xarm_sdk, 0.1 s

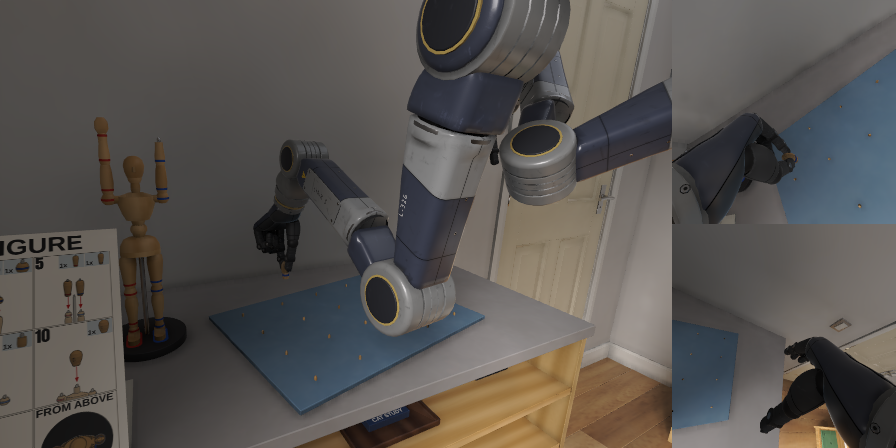R 507 -64 369, 0 0 -100, 100 0 0, 96, tips 15 -12 123, 21 106 124, 4 106 125, -13 107 122, -28 104 102. L 475 369 141, -11 -6 -99, -88 -45 13, 0, tips 16 -36 124, 16 -57 126, 6 -44 68, -10 -41 60, -21 -40 55. Base. Camera -250 414 394, 95 -20 -22, -19 -98 4
right.set_servo_cartesian([507.1, -63.8, 368.8, -179.9, 0.1, 90.0])
right.set_gripper_position(850)
right.move_thumb(14.9, -12.0, 123.1)
right.move_index(21.1, 105.6, 124.2)
right.move_middle(3.9, 106.3, 125.3)
right.move_ring(-12.6, 106.7, 121.6)
right.move_little(-28.2, 104.3, 102.2)
left.set_servo_cartesian([475.2, 369.2, 140.7, 172.7, -0.1, -62.7])
left.set_gripper_position(0)
left.move_thumb(15.6, -36.1, 124.2)
left.move_index(16.0, -56.7, 125.6)
left.move_middle(6.4, -43.8, 67.7)
left.move_ring(-9.9, -41.2, 60.3)
left.move_little(-21.1, -39.9, 54.5)
base.move(0.0, 0.0, 0.0)

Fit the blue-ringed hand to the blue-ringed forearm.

right.set_servo_cartesian([507.2, -63.8, 368.8, -179.9, 0.1, 90.0])
left.set_servo_cartesian([473.7, 396.0, 184.2, 172.6, -0.2, -63.6])
left.set_gripper_position(4)
left.move_thumb(15.7, -39.0, 123.3)
left.move_index(17.0, -52.9, 124.5)
left.move_middle(6.4, -43.8, 68.7)
left.move_ring(-10.0, -41.1, 60.4)
left.move_little(-21.2, -40.0, 55.4)
base.move(0.1, 0.1, 0.0)
